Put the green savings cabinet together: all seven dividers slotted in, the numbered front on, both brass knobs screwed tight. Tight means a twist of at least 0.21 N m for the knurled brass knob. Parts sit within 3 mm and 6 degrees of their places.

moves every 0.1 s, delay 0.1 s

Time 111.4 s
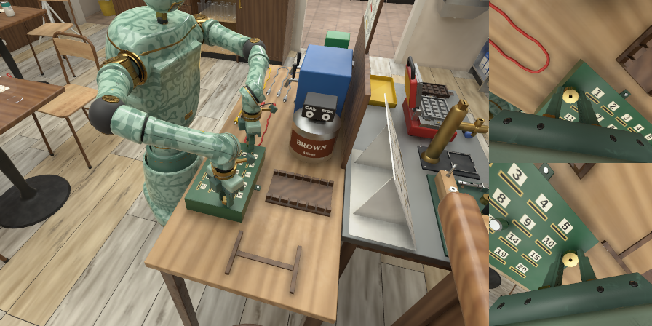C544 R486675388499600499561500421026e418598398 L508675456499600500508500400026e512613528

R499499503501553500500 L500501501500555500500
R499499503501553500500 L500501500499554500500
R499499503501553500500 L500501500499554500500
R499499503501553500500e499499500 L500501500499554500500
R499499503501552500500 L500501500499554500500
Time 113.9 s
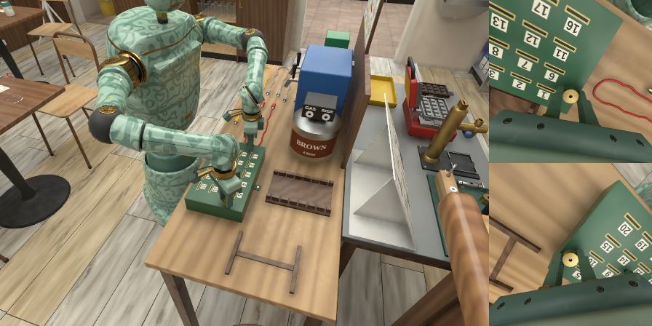C544 R487675388500600499448501585026e416605396 L509675456501600501512499599026e510603526

R499499502500518500500e500498500 L498500501500518500500
R499499502501518500500 L498500501500518500500
R499499502501520500500 L498500501500520501500
R499499502500532500500 L498500501500533501500
R499499502501542500500 L498500501500543501500
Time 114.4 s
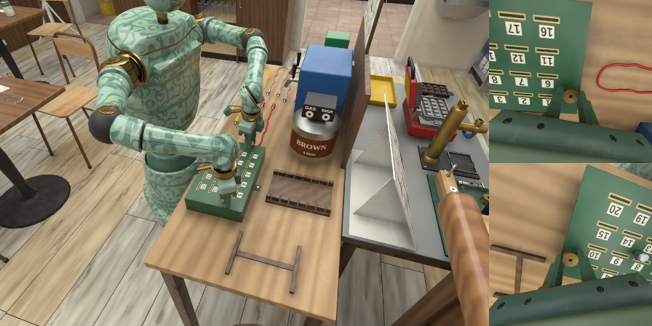C544 R487675388500600499483501599026e416605396 L509675456501600500549499587026e510603526

R499499502501530500500 L498500501500531500500
R499499502500512500500
hold
hold
L499499501500500500500
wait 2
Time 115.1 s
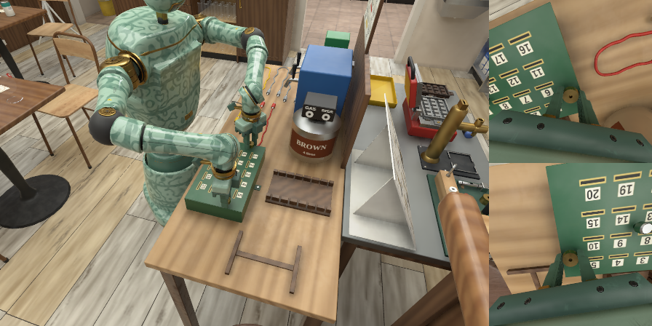C544 R487675388500600499518501598026e416606396 L508675456501600500577499564026e510602526

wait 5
R499499502501500500514 L499499501500500500515
R499499502501500500511 L499500501500500500511
R499499502500496500500 L499500501500496499500
R500499501500477500500 L500500501500477499500
R500499500500457500500 L500500500499458500500
R500499500500448500500 L500500500499449500500
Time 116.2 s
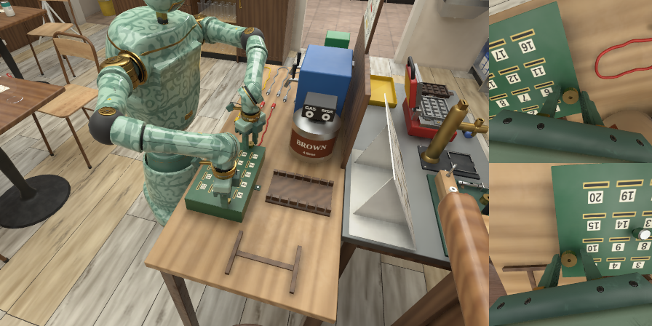C544 R486675389500600499504501600037e416606396 L508675456502600500566499575037e510602526

R500499500499447500500 L500499501500448500500
R499500500499446500500 L499499501500448500500
R499500501500446500500 L499499500499447500500
R500499501500447500500e502493501 L500500500499447500500
R500499500499446500500 L500500501500447500500
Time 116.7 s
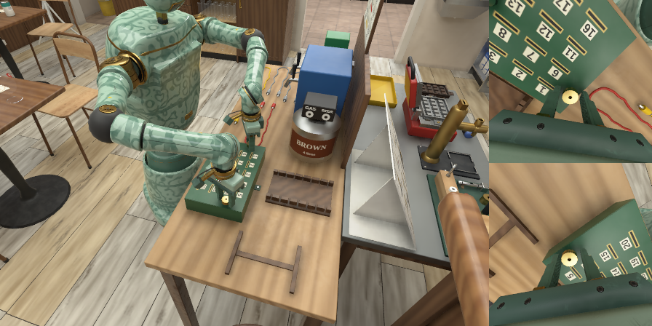C544 R486675389499600499417500556037e416604396 L508675456501600500474500597037e511603526

R499499500499446501500 L499499501500448500500
R499499500499446501500 L499499500500448499500
R500499500500446500500 L500500500500447499500
R500499501500447500500 L500500500499448500500e502506501
R500499501500447500500 L500499501499448500500
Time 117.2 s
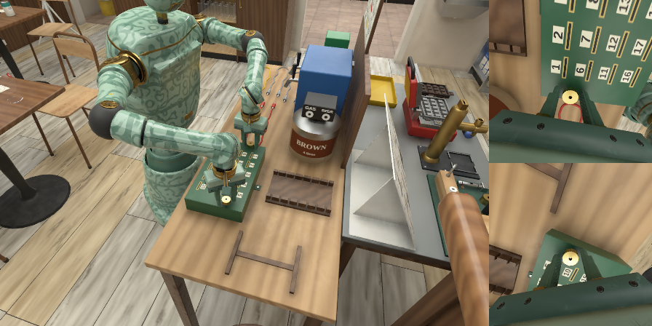C544 R486675389499600498410499457037e417602397 L508675456501600501404501529037e511605526

R500499500500446500500 L499499501500447500500
R499500500500446500500 L499499500500447500500
R499500500499446500500 L499499500500447499500e501508501
R500499500499447500500 L500500501500448499500
R500499501500446500500e501494501 L500500501499447500500
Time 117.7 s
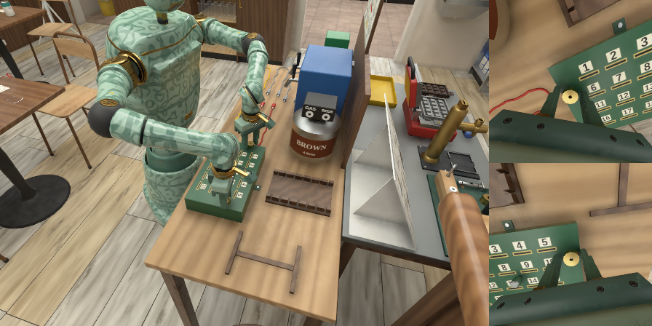C544 R486675389500600498490498401037e417600397 L508675456501600501424501435037e512608527

R500499501500445500500 L500499500499447500500
R500499501500447501500 L499500500500448500500
R499499500500447501500 L499499500500448500500
R499500500500447500500 L500499500500448500500
R500500501500446500500 L500500501500447500500
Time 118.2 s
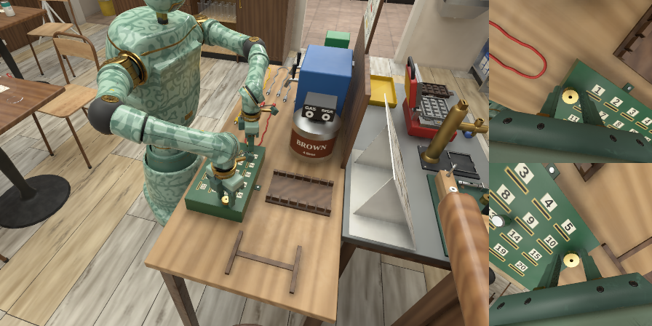C544 R487675389500600499580499440037e418598397 L508675456500600500514500401037e512612528

R500499501499446500500 L499500500500448500500
R500499500499447500500 L499499500500448500500
R499499500500447500500 L499500501500452500500
R499499501500447501500e504494502 L500500501500470500500
R500499501500450501500
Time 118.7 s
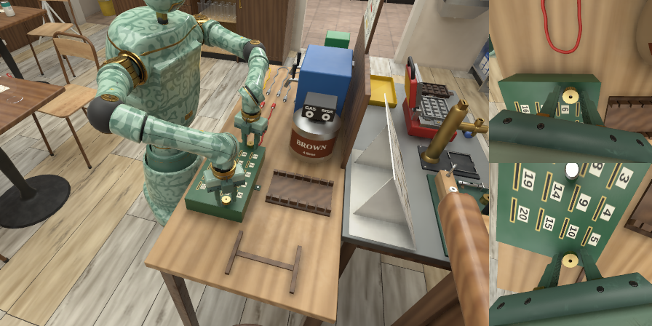C544 R487675389501600499593500537037e418598398 L508675456500600500590500457037e512615528

R500499500500469500500
R499500500500490500500
L499499500
hold
hold
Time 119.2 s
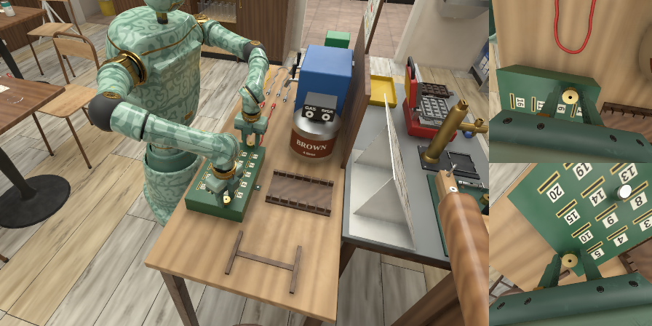C544 R487675389500600499565500576037e419596398 L508675456500600500594500466037e512615528

hold
R499500500500500500481 L499500500500500499481
R499500500500504500500 L499500501500503499500
R499500500500523500500 L500499501500522500500
R500500501500543500500 L499499501500543501500
R500500501500553500500 L499499501500552500500
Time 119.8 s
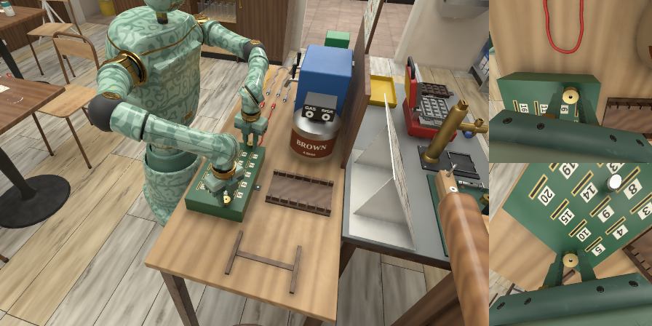C544 R486675389500600499581501558026e418596398 L508675456501600500584499445026e512615528

R500500501500554500500 L499499501500553500500
R499500501500555500500 L500499501500554500500
R499500501501555500500 L500499501500554500500
R499500501501554500490 L500499501500553500500
R499500501500554500500 L500499501500553500500
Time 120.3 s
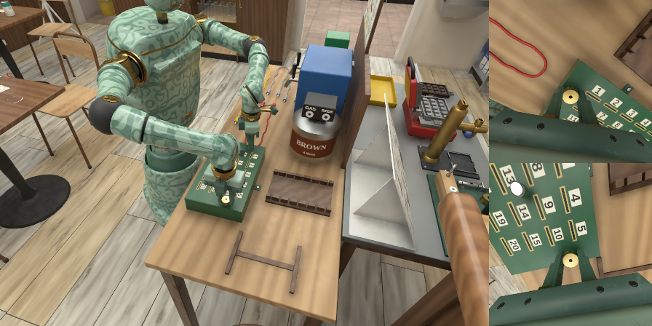C544 R487675389500600499592500460026e418598398 L508675456500600500497500400026e512611528

R499500501500555500500e498499500 L500499501500554500500
R498500501501554500500 L500499501500553500500
R498500501501555500500 L500499501500553500500
R498500502500555500500 L500499500500553500500
R498499502501554501500 L499499500500553500500
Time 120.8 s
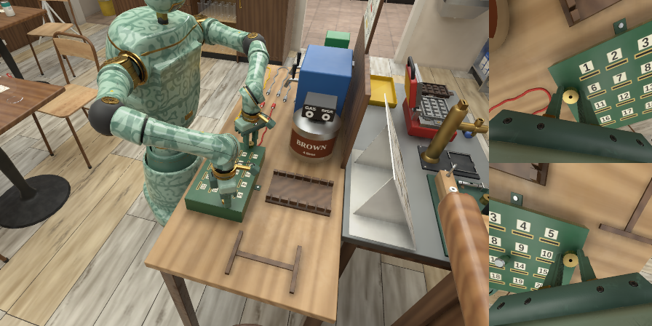C544 R487675388500600499512499401026e418599397 L508675456500600500413500450026e512608527

R498499502501554500500 L499499500500553500500
R498499502501555500500 L499499500500553500500
R498499503501552500500 L499499500500551500500
R498499503501539500500 L499499500500539500500
R498499503501525500500 L499499500500525500500
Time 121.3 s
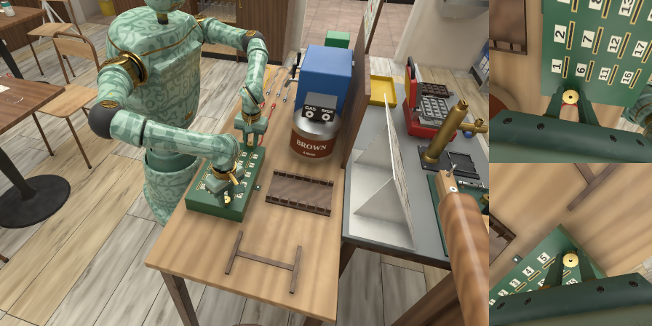C544 R487675388500600498424499436026e417601397 L508675456500600501410500543026e511605527

R498499503501519500500 L499499500500519500500
R498499503502518500500 L499499500500518500500
R498499503502518500500 L499499500500518500500
R498499503501518500500e500499500 L499499500500517500500
R499499503501518500500 L499499500500517500500
